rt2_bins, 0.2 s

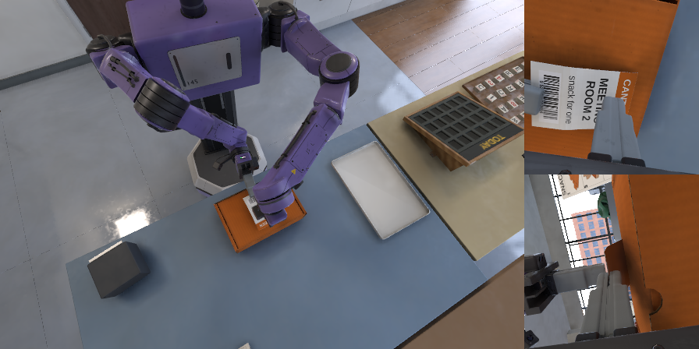R 488 18 106, 100 -1 -4, -4 0 -100, 0. L 571 37 127, -1 1 -100, 99 15 0, 0. Base. Camera 707 -58 835, -34 16 -93, 33 94 4

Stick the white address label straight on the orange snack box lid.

0 128 128 126 128 128 128 255 129 124 114 127 128 128 255 128 128 128
